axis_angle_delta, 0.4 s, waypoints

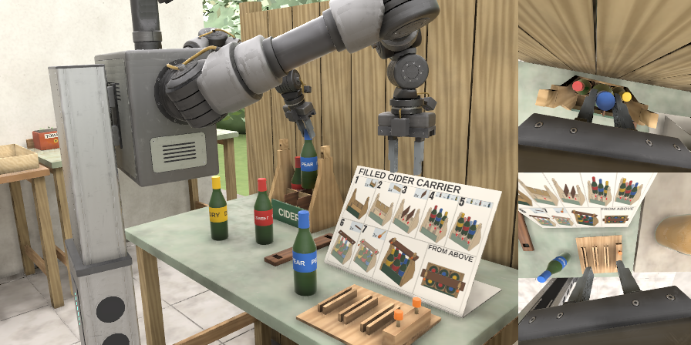R 500 -349 340, 0 -1 -100, 41 -91 1, 42. L 679 307 318, 42 7 -91, 16 -99 0, 28. Camera -253 -1112 592, 44 86 -23, 88 -47 -5

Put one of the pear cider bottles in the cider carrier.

right position: -0.1 -0.1 0.0; rotation: 0.63 -0.10 -0.77 0.1
left position: 0.9 0.0 -0.3; rotation: 0.01 0.08 -1.00 0.6; gripper: 0.0
